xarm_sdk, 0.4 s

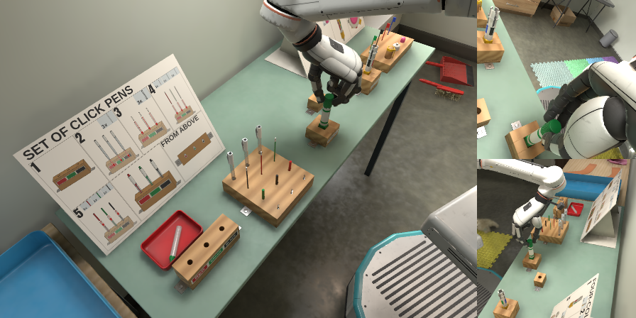R 545 239 149, 1 0 -100, -52 -86 0, 15, tips 22 47 177, 34 82 178, 9 84 177, -15 60 79, -31 59 72. Camera 55 743 733, 57 -26 -78, -47 -88 -5
arm.set_servo_cartesian([545.4, 239.0, 148.8, -179.8, -0.6, -31.2])
arm.set_gripper_position(92)
arm.move_thumb(21.7, 47.0, 176.6)
arm.move_index(34.4, 82.4, 178.2)
arm.move_middle(9.3, 83.9, 177.3)
arm.move_ring(-14.7, 60.5, 79.2)
arm.move_little(-31.0, 59.4, 72.3)

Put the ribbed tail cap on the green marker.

arm.set_servo_cartesian([545.4, 237.7, 147.1, -179.8, 0.1, -76.7])
arm.set_gripper_position(1)
arm.move_thumb(23.3, 56.9, 174.2)
arm.move_index(33.1, 77.3, 176.7)
arm.move_middle(8.3, 80.9, 177.3)
arm.move_ring(-15.1, 61.0, 78.6)
arm.move_little(-30.3, 59.3, 72.4)
